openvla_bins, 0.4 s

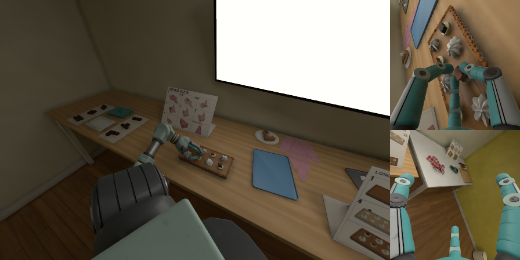R 457 243 -251, 95 17 25, 21 23 -95, 142, tips 0 -82 147, 71 41 147, -71 41 147. L 22 140 741, 79 57 24, -46 80 -39, 16, tips 0 17 146, 10 -6 145, -16 -10 147. Base. Head 56 37. Camera 621, 0 -79 -61

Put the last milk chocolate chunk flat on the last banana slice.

128 128 128 128 128 128 255 128 128 128 128 128 128 128 128 128 128 99 106 129 124 125 86 128 142 128 143 119 129 117 122 128 128 128 128 128 128
